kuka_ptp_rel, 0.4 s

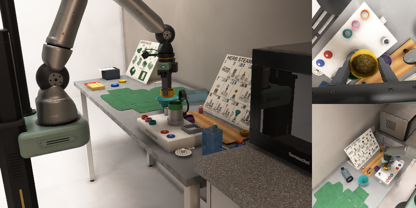R joints -2 18 -13 117 6 46 26, 468 -68 174, 0 0 -100, 64 77 0, 57. Torso joints 541. Base. Camera -117 -1217 491, 40 87 -28, 90 -43 -4

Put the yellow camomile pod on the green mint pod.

PTP_REL {A1 4.89, A2 3.28, A3 -0.81, A4 -2.71, A5 1.45, A6 -0.38, A7 -6.45}
GRIP(44.7)
